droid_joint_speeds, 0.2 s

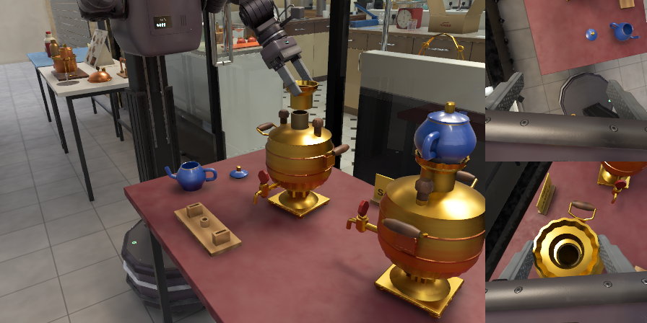R joints 106 7 -115 60 -47 5 -52, 727 7 325, 53 21 -82, 38 -93 0, 80. L joints 42 113 -1 142 -70 39 -53, 342 262 462, 33 -28 -90, -42 -90 13, 110. Torso joints 752. Base. Camera 1359 -682 540, -72 57 -40, 63 77 -4

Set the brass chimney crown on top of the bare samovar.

[0.00, 0.01, 0.00, 0.03, 0.00, -0.01, 0.01, 0.37, 0.01, 0.00, 0.00, 0.00, 0.00, 0.00, 0.00, 0.00, 0.000, 0.000, 0.000, 0.00]
